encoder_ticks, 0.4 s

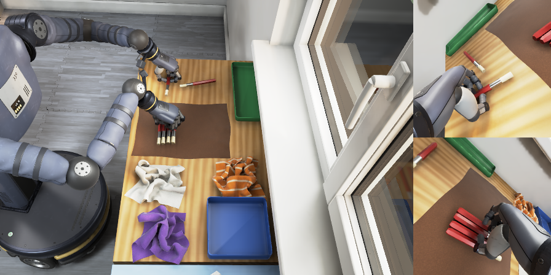R joints 72 1 -79 84 35 -86 70, 559 120 775, 0 0 -100, 99 14 0, 13, tips 17 27 106, 18 67 108, 6 43 74, -10 40 66, -21 39 59. L joints 16 54 -12 117 39 -81 36, 511 350 755, 1 0 -100, -99 -12 -1, 3, tips 18 -33 106, 18 -59 107, 7 -44 68, -10 -40 60, -21 -40 54. Torso joints 532. Base. Camera 755 -698 1846, -4 59 -80, 99 14 5
2862,2055,1152,3001,2447,1070,2846,13,17,27,106,18,67,108,6,43,74,-10,40,66,-21,39,59,2232,2661,1912,3384,2493,1131,2453,3,18,-33,106,18,-59,107,7,-44,68,-10,-40,60,-21,-40,54,532,0,0,2048

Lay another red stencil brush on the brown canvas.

2868,2062,1163,3012,2456,1066,2839,13,17,27,106,17,67,108,6,44,74,-10,40,66,-22,39,59,2239,2663,1912,3386,2498,1122,2453,0,18,-35,105,18,-55,106,7,-44,65,-10,-41,58,-21,-41,53,532,0,0,2048
